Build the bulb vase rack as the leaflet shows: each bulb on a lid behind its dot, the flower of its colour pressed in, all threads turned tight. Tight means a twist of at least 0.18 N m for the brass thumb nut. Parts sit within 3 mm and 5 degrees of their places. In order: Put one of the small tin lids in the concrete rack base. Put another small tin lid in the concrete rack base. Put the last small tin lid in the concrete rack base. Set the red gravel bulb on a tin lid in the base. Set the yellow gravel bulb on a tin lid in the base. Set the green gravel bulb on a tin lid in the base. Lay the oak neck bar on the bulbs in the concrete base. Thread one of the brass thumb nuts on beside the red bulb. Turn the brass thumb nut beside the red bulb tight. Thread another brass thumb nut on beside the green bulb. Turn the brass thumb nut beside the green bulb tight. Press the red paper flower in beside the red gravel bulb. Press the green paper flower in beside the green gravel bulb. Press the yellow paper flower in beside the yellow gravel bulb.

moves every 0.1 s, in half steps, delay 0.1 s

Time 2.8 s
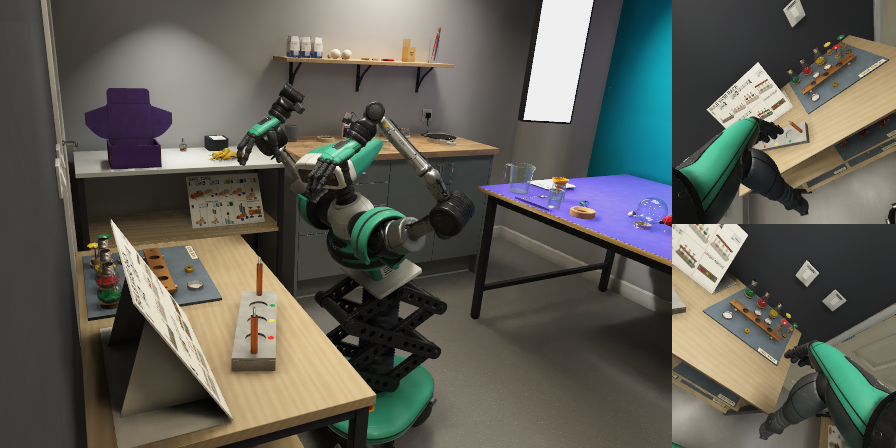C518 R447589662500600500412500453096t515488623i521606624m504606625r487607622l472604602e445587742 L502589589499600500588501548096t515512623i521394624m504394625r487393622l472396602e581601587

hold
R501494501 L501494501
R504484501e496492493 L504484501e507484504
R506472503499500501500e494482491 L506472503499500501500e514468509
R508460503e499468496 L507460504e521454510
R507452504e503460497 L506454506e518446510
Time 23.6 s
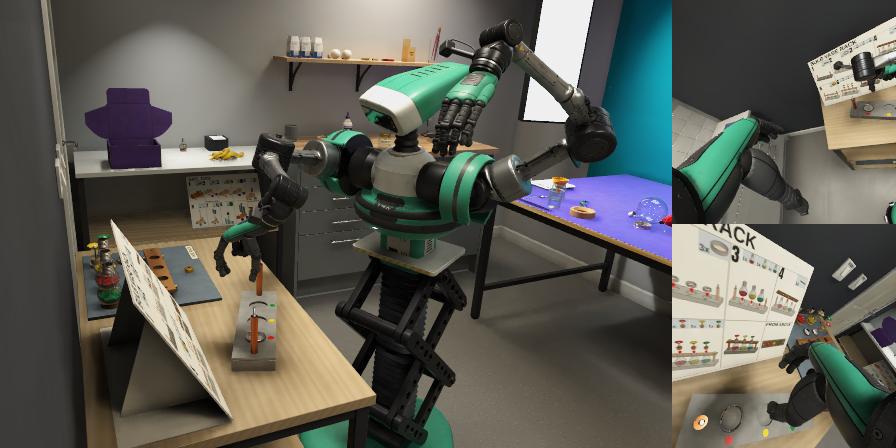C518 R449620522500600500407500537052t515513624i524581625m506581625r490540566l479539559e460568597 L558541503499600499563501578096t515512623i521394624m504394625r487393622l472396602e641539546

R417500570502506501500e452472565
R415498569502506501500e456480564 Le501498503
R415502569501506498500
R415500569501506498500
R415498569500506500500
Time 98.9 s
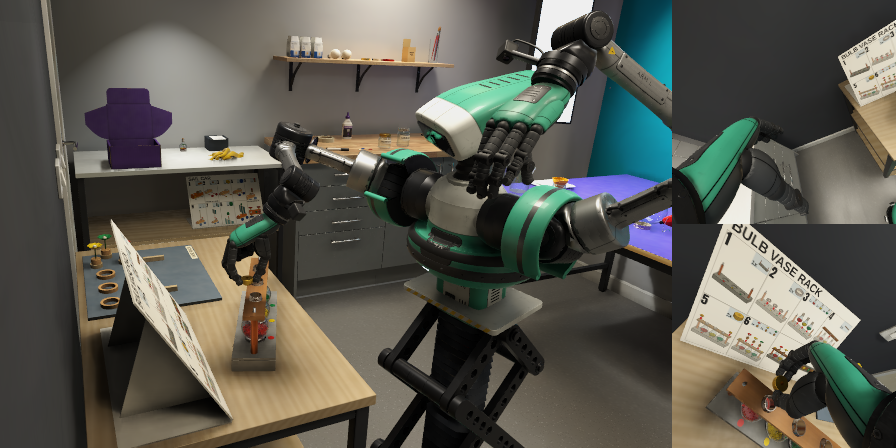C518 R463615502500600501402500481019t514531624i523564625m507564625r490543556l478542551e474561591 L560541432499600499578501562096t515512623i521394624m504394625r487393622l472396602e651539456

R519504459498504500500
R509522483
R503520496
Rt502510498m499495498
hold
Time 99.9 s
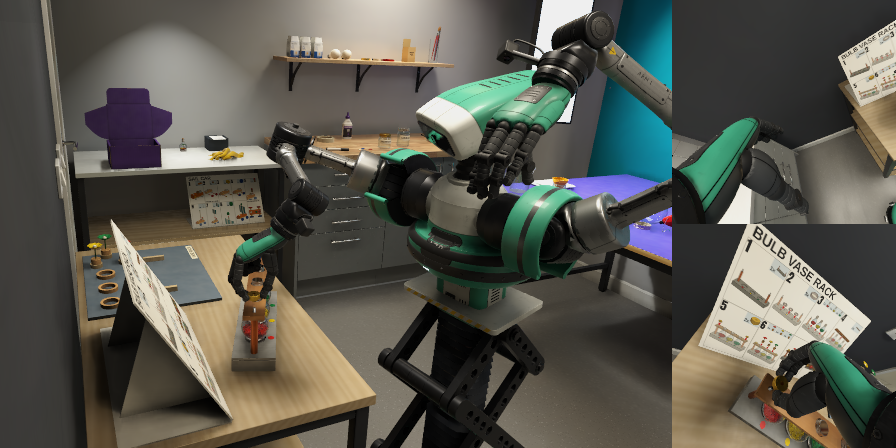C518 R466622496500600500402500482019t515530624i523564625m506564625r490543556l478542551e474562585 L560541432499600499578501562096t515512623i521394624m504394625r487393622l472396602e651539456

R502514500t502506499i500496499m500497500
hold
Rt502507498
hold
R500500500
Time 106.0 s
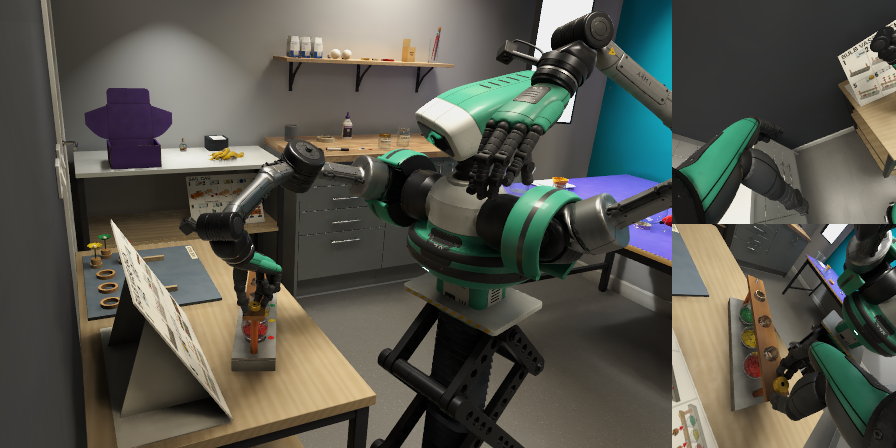C518 R465626496501600499536501593028t515526624i524569625m506569625r490540565l478539559e484565549 L560541432499600499578501562096t515512623i521394624m504394625r487393622l472396602e651539456

R498500500502388502500r500500501e508460512
R498498500502388502500
R500498502502388500500
R502498500500388500500
R502500500500388500500e491462563
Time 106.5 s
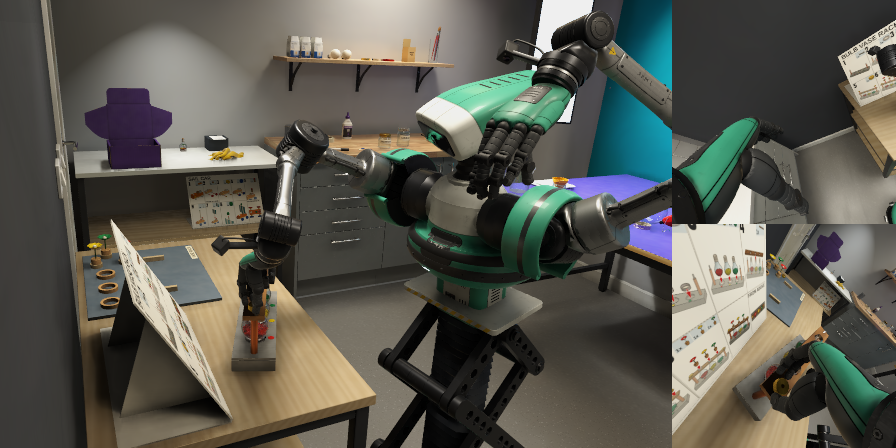C518 R465626496500600500438500578029t515525624i524569625m506569625r490540566l478539559e483555557 L561541432499600499578501562096t515512623i521394624m504394625r487393622l472396602e651539456

R502500500500390500500
R502498500500390500500
R500500502500390500500
R500500502500390500500e486500603
R502500502500388498500
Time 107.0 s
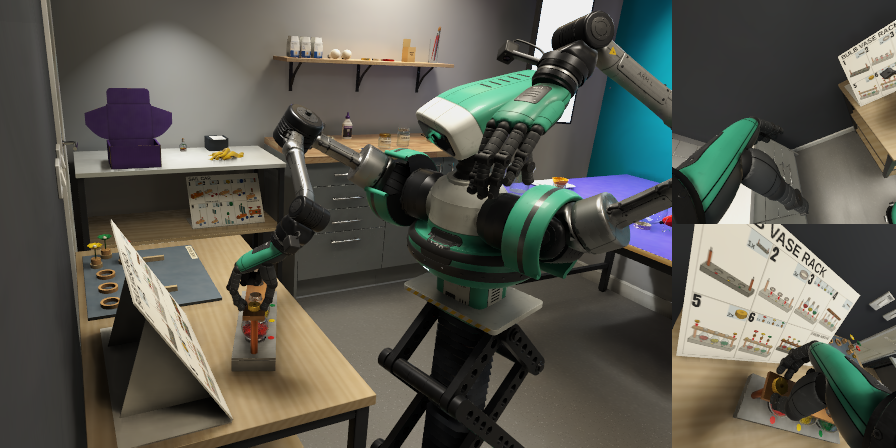C518 R465626496500600501401500487029t516525624i524569625m506569625r490540566l478539559e479550580 L561541432499600499578501562096t515512623i521394624m504394625r487393622l472396602e651539456

R502500500498414500500
R500498502498458500500
hold
hold
hold
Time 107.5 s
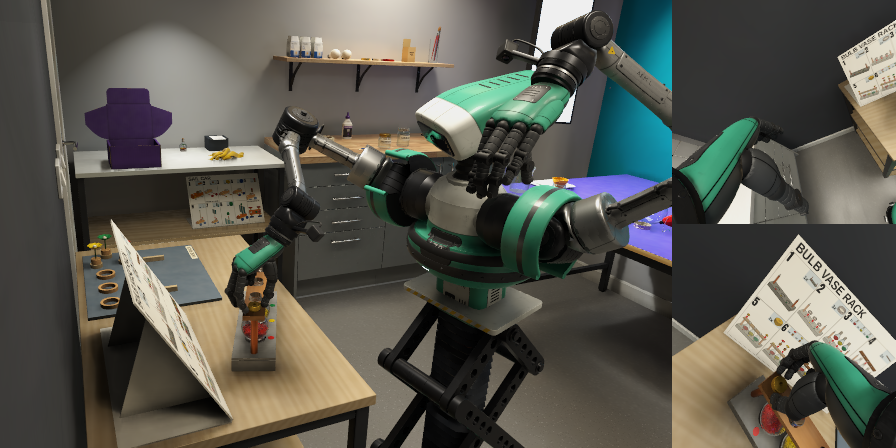C518 R466626496500600500414500450029t516525624i524569625m506569625r490540566l478539559e477553591 L561541432499600499578501562096t515512623i521394624m504394625r487393622l472396602e651539456

hold
hold
R500502502
hold
hold
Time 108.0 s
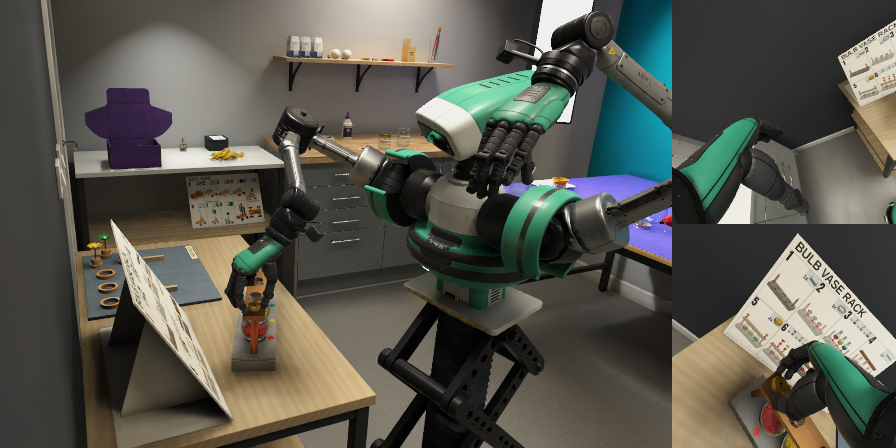C518 R466626496500600500413500450029t516525624i524569625m506569625r490540566l478539559e477553591 L560541432499600499578501562096t515512623i521394624m504394625r487393622l472396602e651539456

hold
Rt499505500i500495500m500496500
R500500502500502500500
R500500502500504500500i500495500m500496500
R500500500500506500500t500499500i500496500m501496500
R500500500500510500500t500502499i499499499m501500500
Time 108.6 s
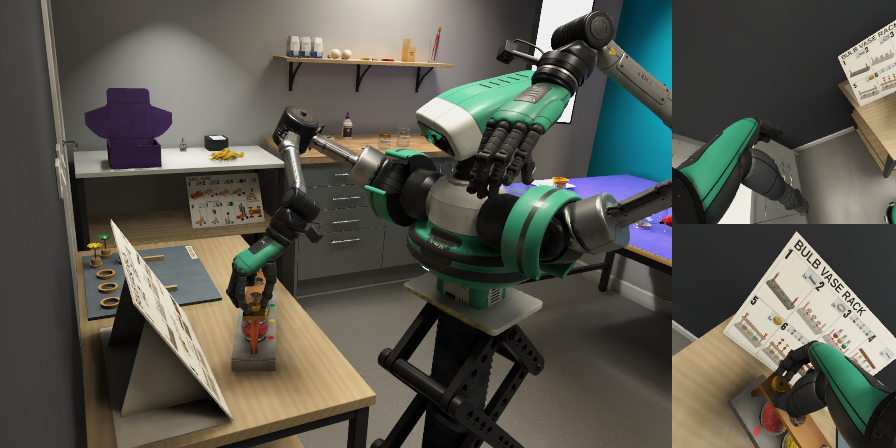C518 R466626497500600500412500453021t515528625i524564626m506564625r490540566l478539559e477553590 L561541432499600499578501562096t515512623i521394624m504394625r487393622l472396602e651539456

R500500500500522500500t501507498i499497499m500499499r500500498l501500499
R500500500500556500500i499498499r500500497l501500497e507482446
R498498500500590500500t501506499
R496496497500608502500i500497499r500500497l500500497
R497498495500614502500t503508498m500499500r500500497
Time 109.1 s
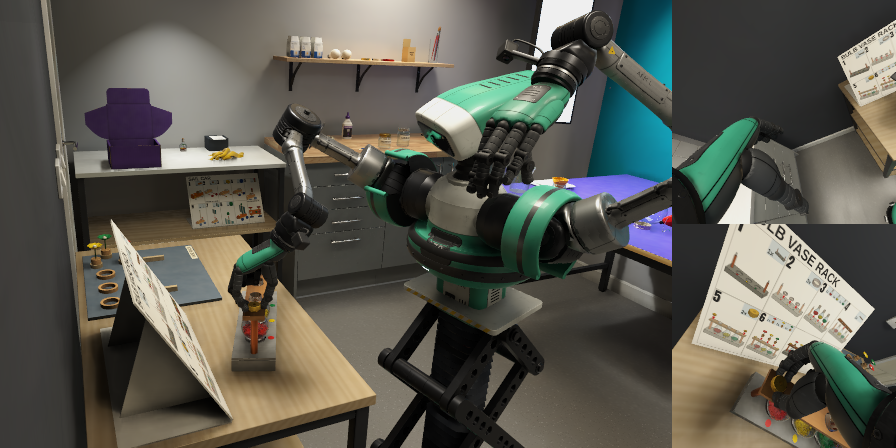C518 R466626497500600499400500510020t513528624i524564625m506563624r490540563l479540556e480551575 L561541432499600499578501562096t515512623i521394624m504394625r487393622l472396602e651539456

R496498497502614500500t504510498m500498500l500500498e518508406
R496498499502612500500t505512497i499497499r500500497l501501498
R494498499500612500500t505513497m500498499l501501498
R494498499500614500500t505514496i499496499m500498499r500501497l500501498
R496498501500614500500l500500498
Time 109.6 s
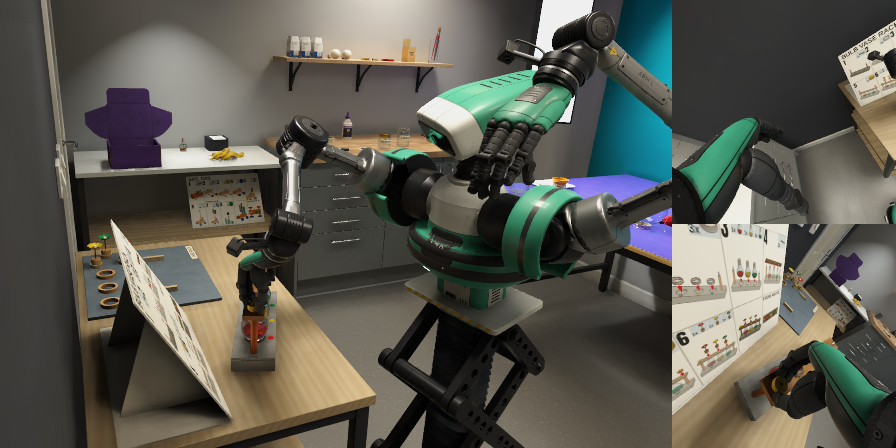C518 R466626496500600499457501590018t513529624i523563625m506562624r490540559l479541553e484557554 L561541432499600499578501562096t515512623i521394624m504394625r487393622l472396602e651539456

R495498503500614500500t505513497r500501498l500501498
R495498503500614500500m500497499
R495498503500612500500r500501499l500501499e496532487
R497498506500612500500t506512497
R497498506500614500500
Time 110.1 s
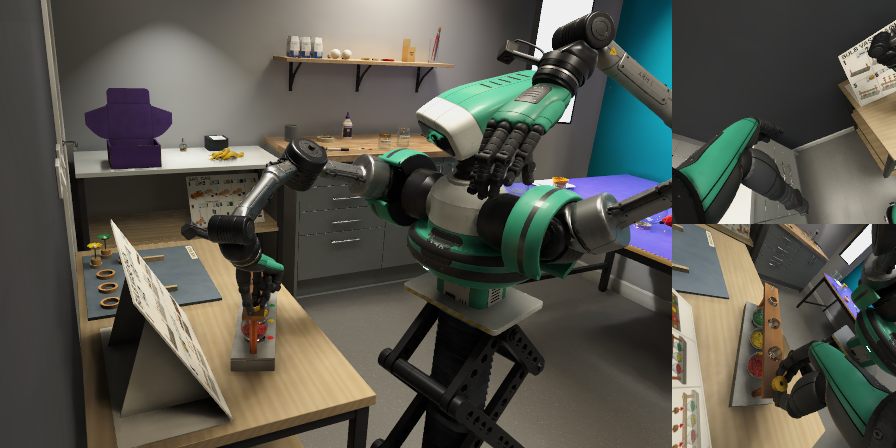C518 R466626496500600500556500583018t513530624i523563625m506562624r490542556l478542551e483566549 L561541432499600499578501562096t515512623i521394624m504394625r487393622l472396602e651539456

R497498506500614500500i499495499r499501499
R497498508498614500500
R499498508498614500500e468482590
R499498508498614500500
R499498506498614500500
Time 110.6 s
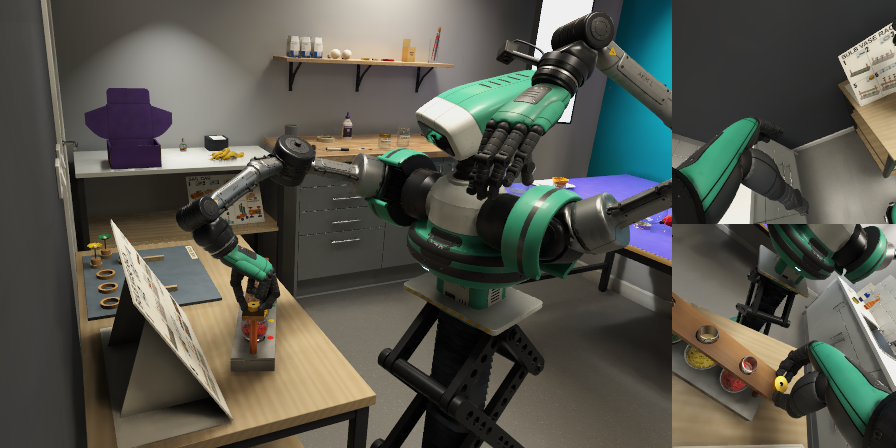C518 R465626496499600500600501495018t514530624i523563625m506562624r490543556l478542551e476565567 L560541431499600500578501562096t515512623i521394624m504394625r487393622l472396602e651539456

R501498506498614500500
R501498506498614500500
R503498507498606500500e506484605
R503498505496566499500
R504498503496526499500
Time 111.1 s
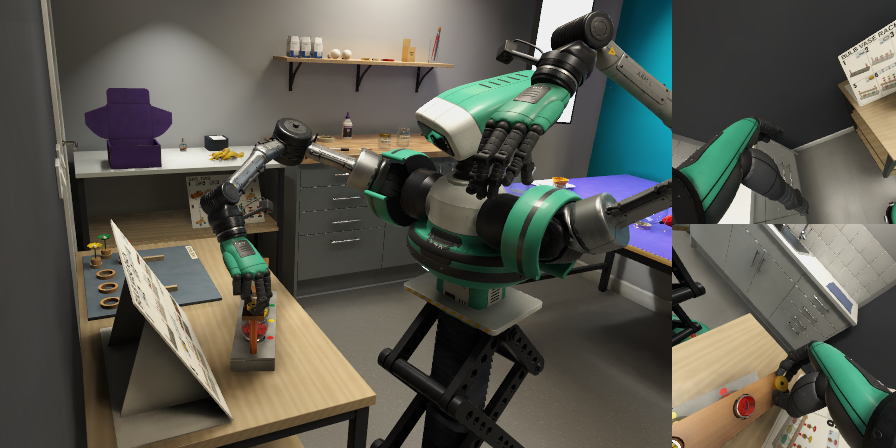C518 R466626497500600500558500419018t515531624i523564625m506564625r490543556l478542551e475560591 L560541432499600499578501562096t515512623i521394624m504394625r487393622l472396602e651539456

Rm500494497
hold
Rt502508498i500496499m500495498
R500498502500498500500t500503499i500499500m500499500
R498500502500494500500t499500500i500501500m500501501
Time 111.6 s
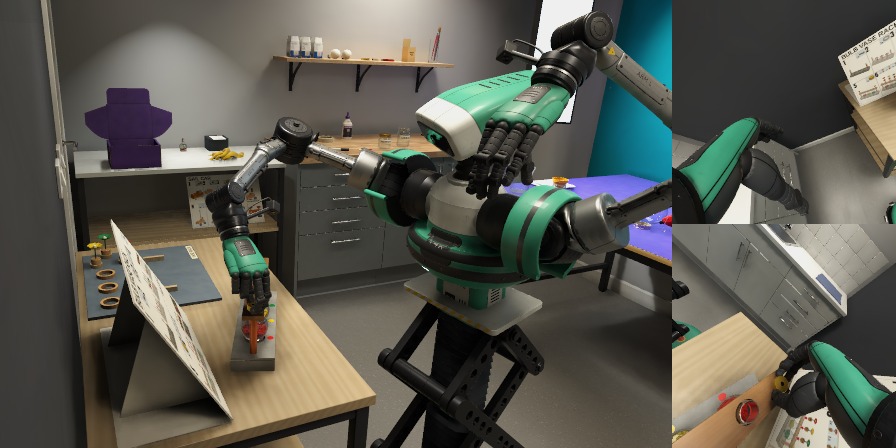C518 R465626496500600500556500417019t516530624i524564625m506564625r490543556l478542551e475560592 L560541432499600499578501562096t515512623i521394624m504394625r487393622l472396602e651539456

R498500502500486500500t500499500i500501500m500502500
R500500502500474500500t500498500i500502500m500502500
R500500500500442500500t500497500i500502500m500502500
R498502500500408500500t500497500i499502500m500502500
R498502500500392500500m500502500
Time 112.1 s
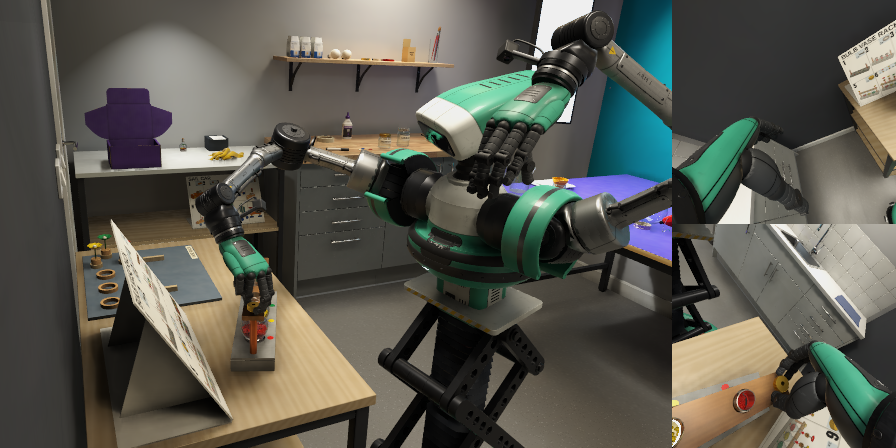C518 R465626497500600500585500448025t516527624i523567626m506568625r490543556l478542551e473565582 L561541432499600499578501562096t515512623i521394624m504394625r487393622l472396602e651539456

R500500498502388500500t500498500i500501500m500501500r500500501l500500501
R500498498502388500500t500499500
R500498500502388500500r500500503l500498504
R500498500502388500500t500499500r500499503l501498505
R500498500502388500500r500498507e533494425
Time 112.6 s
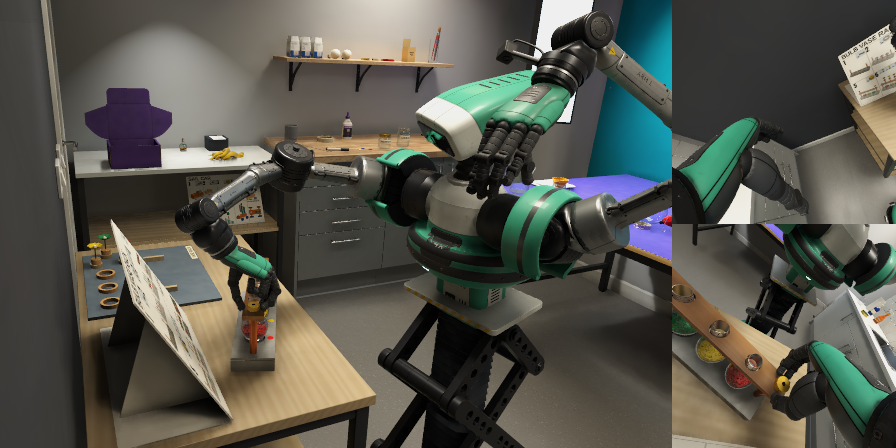C518 R465626497500600499589500546028t516526624i523568626m506569625r490542559l478540554e479570556 L560541432499600499578501562096t515512623i521394624m504394625r487393622l472396602e651539456

R500500498502388502500i500501500l500500503e536470445
R500498498502386502500r500499505l500500502
R500498500502386502500
R498498502502388502500l501500501e511458508
R498498502502388502500l501500501
